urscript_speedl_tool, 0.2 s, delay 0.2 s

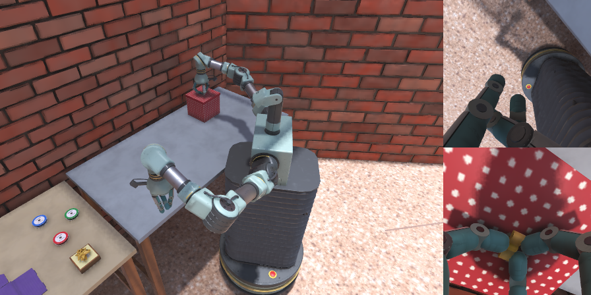R -136 957 1699, 0 100 -2, -64 -2 -77, 12, tips 0 -17 132, 10 7 132, -10 7 131. L -222 850 687, 0 100 0, -56 0 83, 32, tips 0 -34 130, 16 -14 157, -15 -7 155. Base. Camera 1936, 0 64 77, 100 1 0

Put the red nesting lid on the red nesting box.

speedl(in_tool([0.079, 0.071, -0.212, 0.00, 0.00, 0.00]), a=5) # right
rq_move(213) # right
set_thumb([0.000, -0.016, 0.003]) # right
set_index([0.019, 0.011, 0.000]) # right
set_middle([-0.018, 0.011, 0.000]) # right
speedl(in_tool([-0.001, 0.002, 0.000, 0.01, 0.01, 0.00]), a=5) # left
rq_move(197) # left
set_thumb([0.000, 0.000, 0.000]) # left
set_index([0.000, 0.000, 0.000]) # left
set_middle([0.000, 0.000, 0.000]) # left
set_base([0.000, 0.000, 0.00])
